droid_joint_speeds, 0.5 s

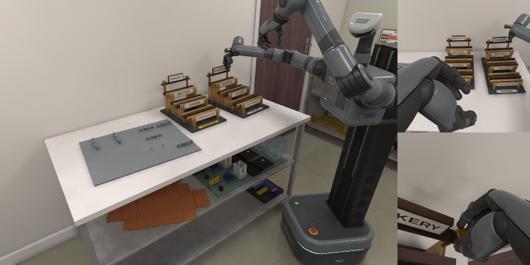R joints 35 89 -28 64 56 -76 61, 512 -769 218, 1 -3 -100, 28 -96 3, 15, tips 17 33 122, 25 66 124, 6 64 124, -13 41 63. L joints 100 56 -37 92 119 -89 47, 466 -3 522, -40 -34 -85, -76 64 10, 29, tips 17 -24 123, 26 -70 125, 6 -70 124, -15 -70 121. Torso joints 578. Base. Camera 885 1125 728, -7 -87 -48, -100 9 -3

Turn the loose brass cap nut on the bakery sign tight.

[0.35, -0.25, -0.15, -0.32, -0.33, -0.34, 0.36, 0.82, -0.004, -0.041, 0.014, 0.002, 0.027, 0.007, 0.000, 0.027, 0.010, 0.000, 0.000, 0.003, 0.00, 0.00, 0.00, 0.01, 0.00, 0.00, 0.01, 0.70, 0.000, 0.000, 0.000, 0.000, 0.000, 0.000, 0.000, 0.000, 0.000, 0.000, 0.000, 0.000, 0.000, 0.000, 0.000, 0.000]
